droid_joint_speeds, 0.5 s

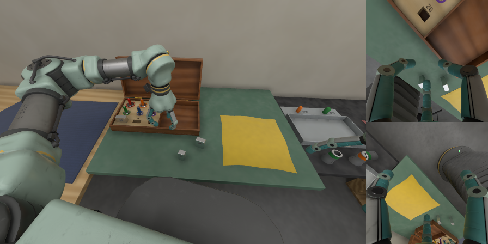R joints 115 72 -93 130 -114 124 76, 336 -333 1057, 0 0 -100, -50 87 0, 142, tips 0 -82 147, 71 41 147, -71 41 147. L joints 90 42 -85 115 -127 117 32, 447 182 968, 0 1 -100, 100 -3 0, 54, tips 0 35 147, 31 -18 147, -30 -18 147. Torso joints 354. Base. Head 15 48. Camera 101 19 1387, 64 17 -75, 25 -97 0

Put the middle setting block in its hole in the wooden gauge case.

[0.00, 0.00, 0.00, 0.00, 0.00, 0.00, 0.00, 0.00, 0.000, 0.000, 0.000, 0.000, 0.000, 0.000, 0.000, 0.000, 0.000, -0.05, -0.57, -0.01, -0.15, -0.05, -0.03, 0.20, 0.62, 0.000, 0.000, 0.000, 0.000, 0.000, 0.000, 0.000, 0.000, 0.000, 0.000, 0.000, 0.000, 0.000, 0.00, 0.00]
